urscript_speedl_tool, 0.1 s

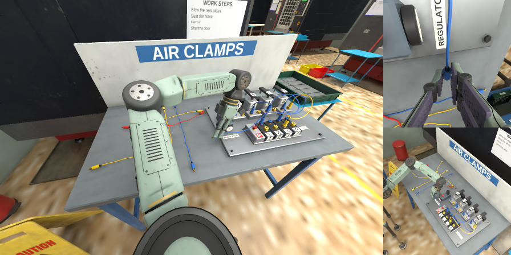R 122 436 416, -24 93 -28, 16 -25 -96, 13. Base. Head -4 44. Camera 493, 0 69 72, 100 0 0

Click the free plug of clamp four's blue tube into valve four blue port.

speedl(in_tool([0.005, 0.051, -0.160, 0.21, 0.43, -0.32]), a=5)
rq_move(254)
set_base([0.000, 0.000, 0.00])
set_head([0.00, 0.00])
